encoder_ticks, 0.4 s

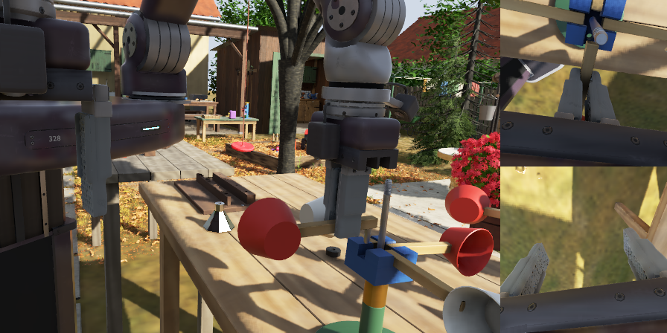R joints 13 1 26 125 0 28 10, 317 -249 261, 0 0 -100, 39 92 0, 94. L joints -22 37 20 83 -1 41 -108, 477 22 201, 0 1 -100, 76 -64 -1, 11. Torso joints 848. Base. Camera 569 -396 349, -45 87 -21, 89 46 5
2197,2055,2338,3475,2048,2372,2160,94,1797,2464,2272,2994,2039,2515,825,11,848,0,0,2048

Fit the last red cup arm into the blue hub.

2198,2054,2338,3475,2048,2371,2160,94,1805,2487,2277,2981,2050,2501,808,0,848,0,0,2048
